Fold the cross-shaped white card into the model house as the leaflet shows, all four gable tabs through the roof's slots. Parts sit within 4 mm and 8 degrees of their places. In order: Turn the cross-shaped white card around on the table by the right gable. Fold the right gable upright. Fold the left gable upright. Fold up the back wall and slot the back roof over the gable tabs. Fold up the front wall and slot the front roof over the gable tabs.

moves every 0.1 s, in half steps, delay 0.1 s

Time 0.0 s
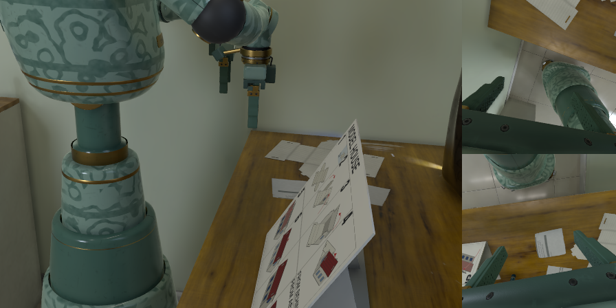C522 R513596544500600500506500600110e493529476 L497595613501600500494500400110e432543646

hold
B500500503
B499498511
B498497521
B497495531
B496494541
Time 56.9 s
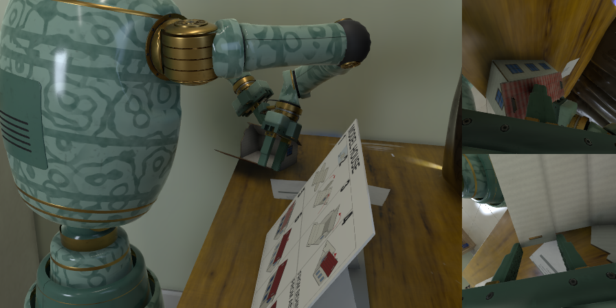C522 R525632557472589465557545569057e557546516 L529621603547564439564428473000e431582636

R495522493528500477500
R495520496526500480511
R497512497515500489500
hold
R498500499500500500500
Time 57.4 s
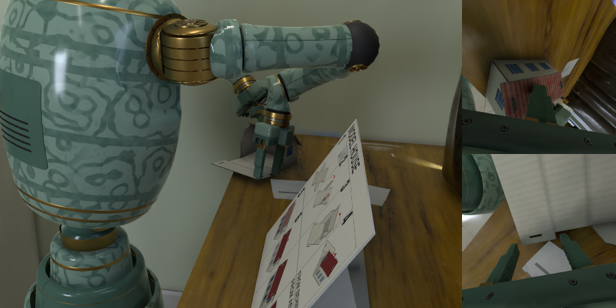C522 R524637556487598484562521576068e559546509 L529621603547564439564428473000e431582637

R498500499501500498500
R498508499509500492500
R500514500517500486500
R500516497520500483500
R500516497519500485500
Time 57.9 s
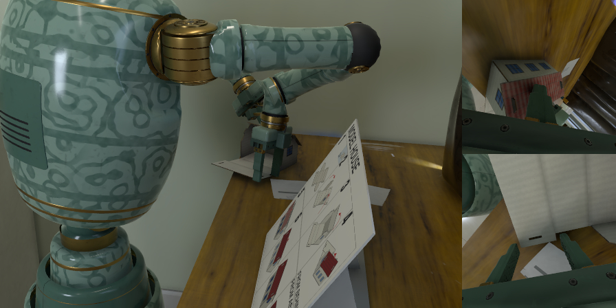C522 R524639556494600492563510577068e559547507 L529621603547564439564428473000e431582637

R498510499514500491500
hold
hold
hold
R503496505498500499497
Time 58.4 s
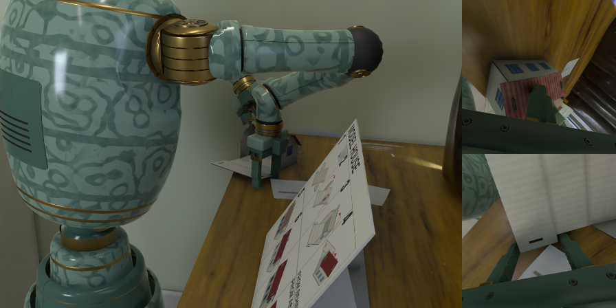C522 R524641556500600500563500577068e559548505 L529621603547564439564428473000e431582636

R506494508498498499497
R505490507
R505486504
R503482503
R505476507500500500493e500480500
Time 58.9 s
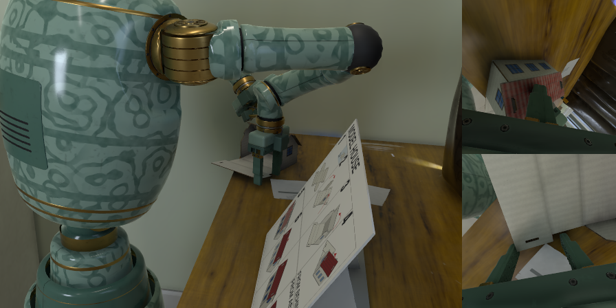C522 R525638557500600499563500578066e559546506 L529621603547564439564428473000e431582636

R505466512504500498500e498474499
R504458520507500495489
R503454527509500492500
R501454533511502491491
R500456537515502489500 L498508496
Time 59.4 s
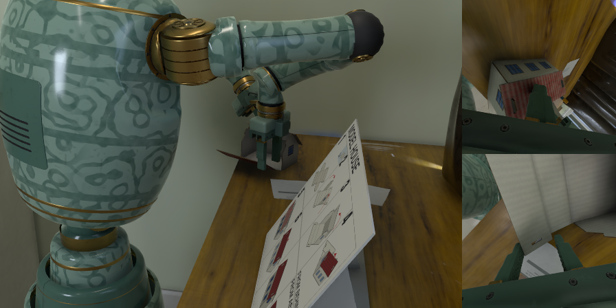C522 R525628561504600504562495578043e559538506 L529621603547564439564428473000e431582636

R501460538516500488496
R506464542511500491500
R512470547
R519476551
R524482552
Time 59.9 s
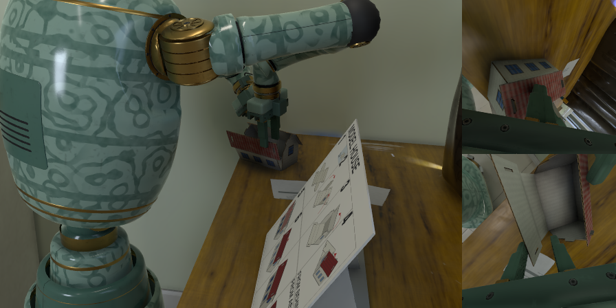C522 R527618573511599512562483577038e557534511 L529621603547564439564428473000e431582636

R527490548
R528496541
R523500531
R517502523
R512504516
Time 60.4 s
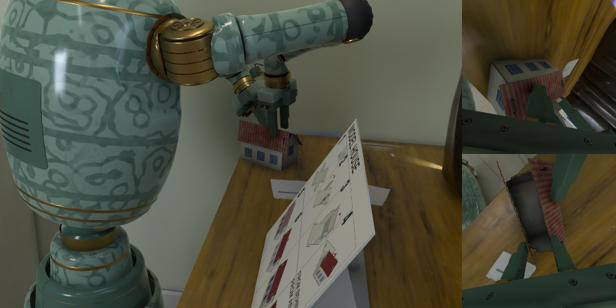C522 R534617584511599512562484577039e555534517 L529621603547564439564428473000e431582636

R511506512
R508510507
R505514504
R502520501
R500522500
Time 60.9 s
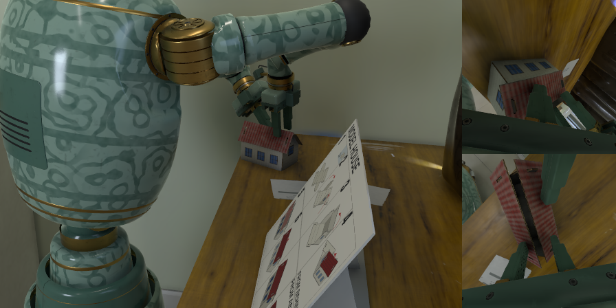C522 R536619586511599513562483577038e555536518 L529621603547564439564428473000e431582636

R498516499
hold
hold
hold
R501492498 L497496497
